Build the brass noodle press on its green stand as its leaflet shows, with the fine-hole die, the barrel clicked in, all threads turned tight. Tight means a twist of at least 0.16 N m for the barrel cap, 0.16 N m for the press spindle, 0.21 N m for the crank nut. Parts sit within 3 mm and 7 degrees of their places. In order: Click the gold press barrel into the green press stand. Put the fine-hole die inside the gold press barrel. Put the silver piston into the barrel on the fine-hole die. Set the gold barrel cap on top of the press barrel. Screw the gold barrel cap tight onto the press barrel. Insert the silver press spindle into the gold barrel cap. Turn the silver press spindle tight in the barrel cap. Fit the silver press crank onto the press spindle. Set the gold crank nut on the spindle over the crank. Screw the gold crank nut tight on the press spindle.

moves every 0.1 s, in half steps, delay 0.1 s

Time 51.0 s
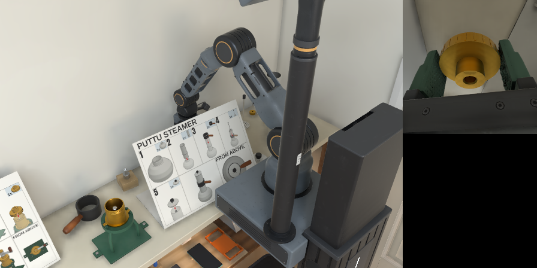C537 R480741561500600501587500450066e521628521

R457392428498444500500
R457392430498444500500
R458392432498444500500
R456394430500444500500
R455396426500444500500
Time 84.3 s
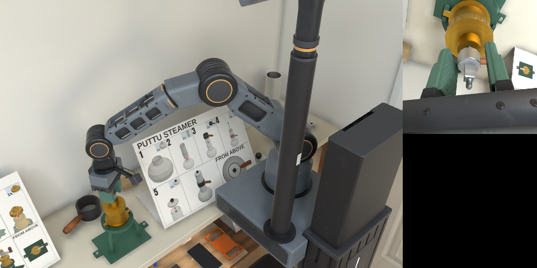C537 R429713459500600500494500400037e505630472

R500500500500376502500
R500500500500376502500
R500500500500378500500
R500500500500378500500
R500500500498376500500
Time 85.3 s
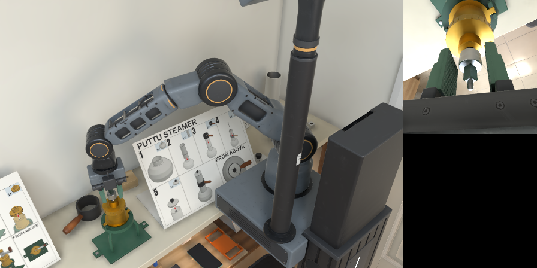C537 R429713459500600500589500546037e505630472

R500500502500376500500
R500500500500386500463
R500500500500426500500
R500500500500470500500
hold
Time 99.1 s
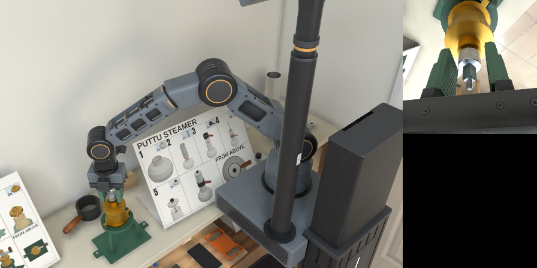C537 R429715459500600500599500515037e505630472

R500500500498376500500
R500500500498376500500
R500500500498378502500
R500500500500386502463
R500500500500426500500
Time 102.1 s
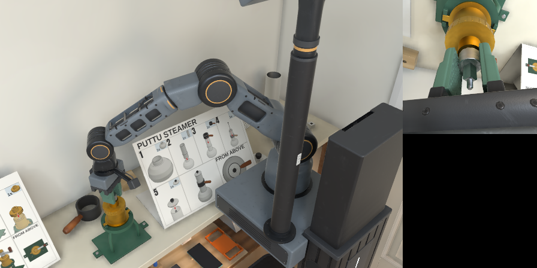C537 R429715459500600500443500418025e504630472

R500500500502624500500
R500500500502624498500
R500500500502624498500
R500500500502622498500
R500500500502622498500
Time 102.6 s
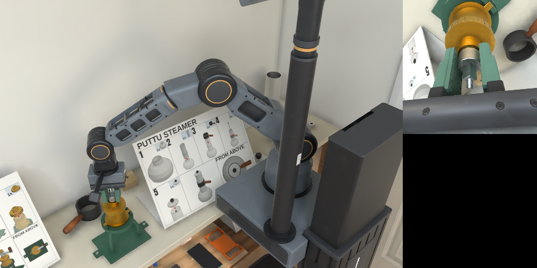C537 R429715459500600500400500503025e504630472

R500500500502624498500
R500500500500624498500
R500500500500616498500
R500500500500574498500
hold
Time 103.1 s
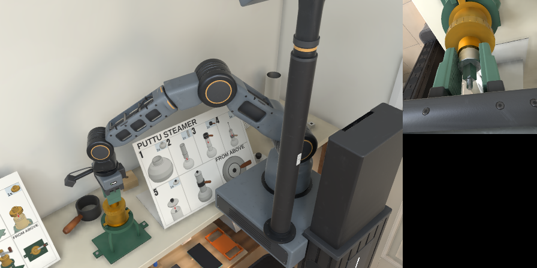C537 R429715459500600500454500589025e504630472

R500500500500504500500
hold
hold
R500500500500500500512
hold
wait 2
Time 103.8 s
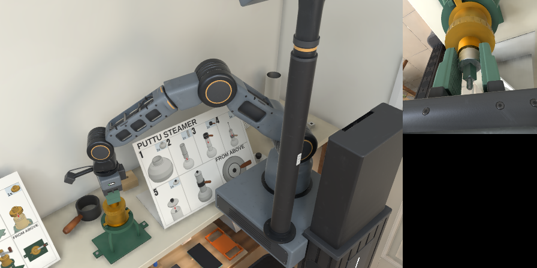C537 R429715459500600500458500591029e504630472

R502498500500492498500
R502500502500454500500
R500500502500410500500
R500500500500386500500
R500500500498380500500
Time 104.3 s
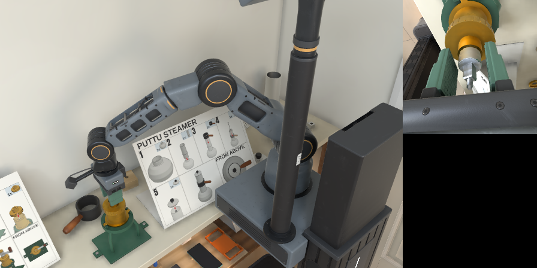C537 R429715459500600500432500573037e504630472

R500500500498380500500
R500500502498380500500
R500500500500382500500
R500500500500382500500
R500498500498380500500
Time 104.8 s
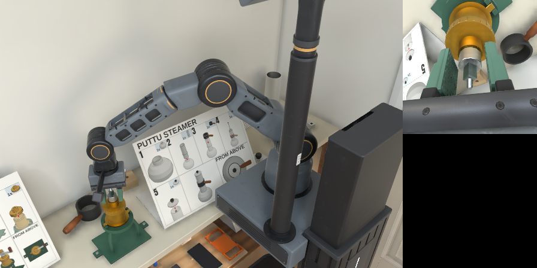C537 R429715459500600500403500475037e504630472

R500500500498382500500
R500500500498382500500
R502500500500380500500
R500500500500380500500
R500500500498380500500
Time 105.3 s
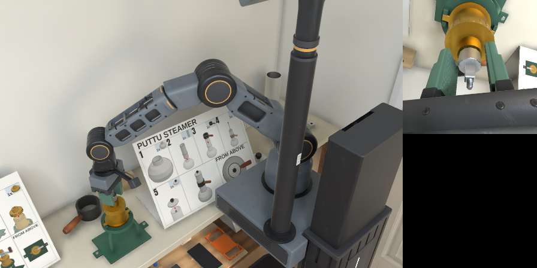C537 R429715459501600500476500403037e504630472

R500500500498382500500
R500498502498382502500
R500498500500382502500
R500500500500382500500
R500502500500380500500
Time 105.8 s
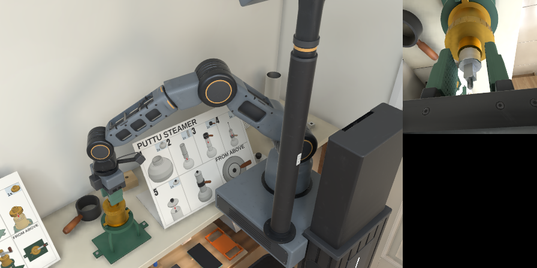C537 R429715459500600500573500432037e504630472

R500500502498380500500
R500498502498382500500
R500500500498390500463
R500500500500428500500
hold
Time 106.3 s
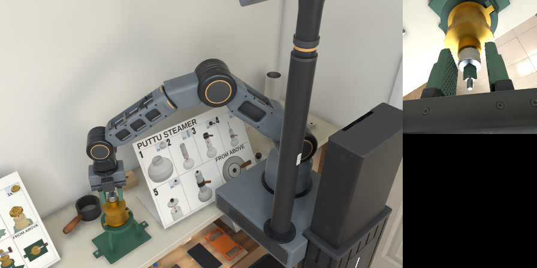C537 R429715459500600500595500530037e504630472

hold
R502500500500500500500
hold
R502500500
hold
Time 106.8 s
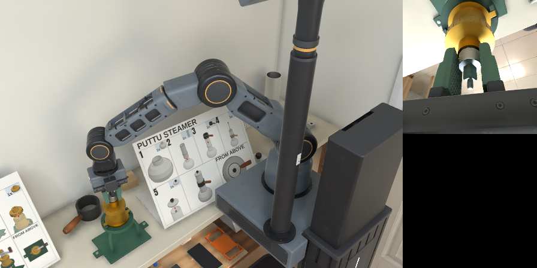C537 R429715459500600500591500542025e504630472

R502500500500508500500
R502502500500548500500
R502502500500592500500
R502502500500618500500
R502502500502622500500
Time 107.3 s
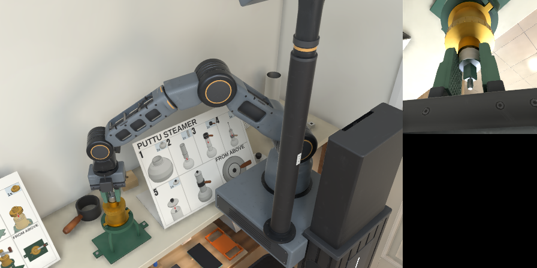C537 R429715459500600500600500500025e504630472

R500502500502622500500
R500502500502620498500
R500502500500620498500
R500502500502620500500
R500502500502622500500
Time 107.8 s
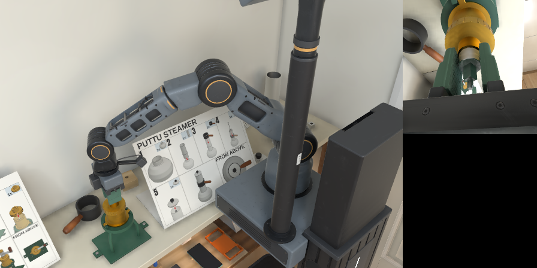C537 R429715459500600500546500411025e504630472

R500500500500622498500
R500500500500622498500
R500500500502622500500
R500500500502620500500
R500500500502616498500
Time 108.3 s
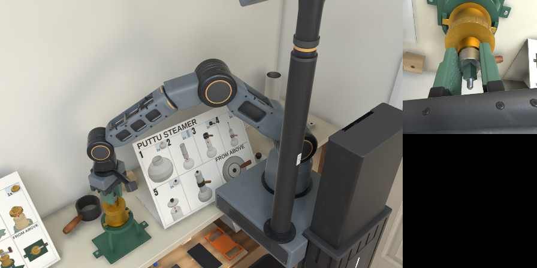C537 R429715459500600500443500418025e504630472

R500500502500590498500
R500500502500562500500
R500500502502544500500
R500500502502536500500
R500500502502532500500
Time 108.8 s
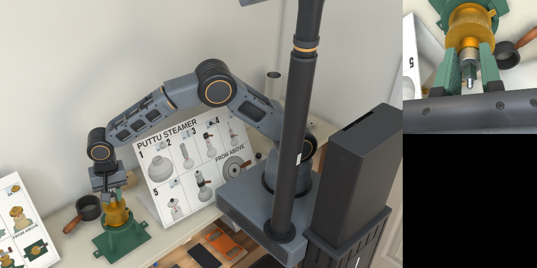C537 R429716459500600500405500469025e504630472

R500500502500532498500
R500500502500532498500
R500500500500534500500
R502500500502532500500
R502500500500532500500
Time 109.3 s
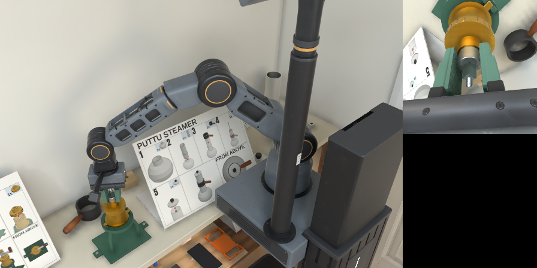C537 R429716459500600500400500497025e504630472

R500500500500532500500
R500500500500532500500
hold
R500500500500510498500
hold
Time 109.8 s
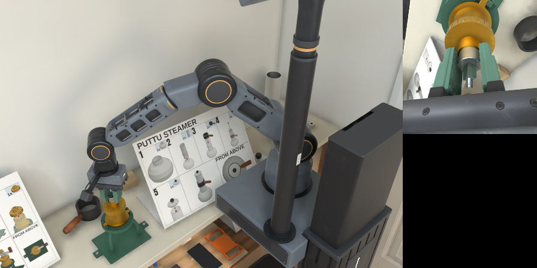C537 R429716459500600500402500518025e504630472

R500500500500502500500
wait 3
R500500500500502500500
R500500500500514500500
R500500500502526500500
R500500500502532500500
R500500500500530500500
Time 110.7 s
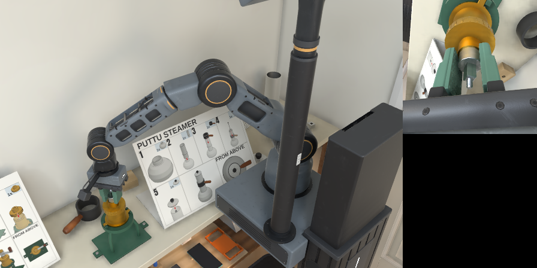C537 R429716459500600500404500529025e504630472

R500500500500522500500
hold
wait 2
R502500502500502498512
hold
R502498502
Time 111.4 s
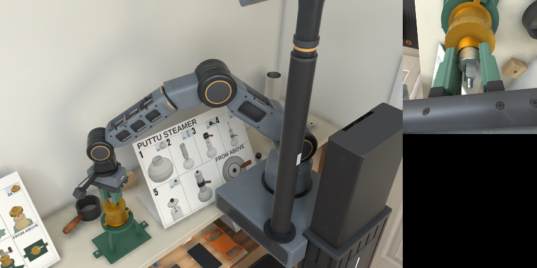C537 R429716459500600500408500540025e504630472

hold
hold
hold
R500492500
R500478500
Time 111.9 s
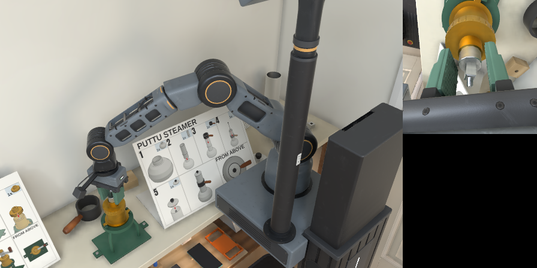C537 R429715459501600500409501541037e504630472

R503454503500498500505
R513428513500494502500
R536420533498492502500
R564434557500488500500
R585458577500486498500
